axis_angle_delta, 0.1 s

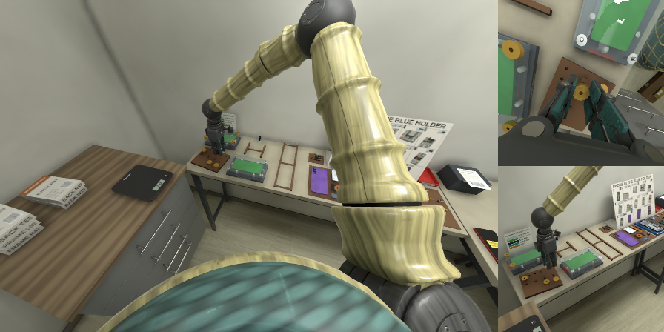R 815 -96 89, 0 0 -100, -83 55 0, 24. Base. Head -19 46. Camera 127 -27 664, 66 -23 -72, -33 -95 0

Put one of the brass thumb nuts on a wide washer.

position: -1.4 -3.1 0.6; rotation: -0.02 0.01 1.00 18.5; gripper: 0.0
base: 0.0 0.0 0.0
head: 0.1 0.0
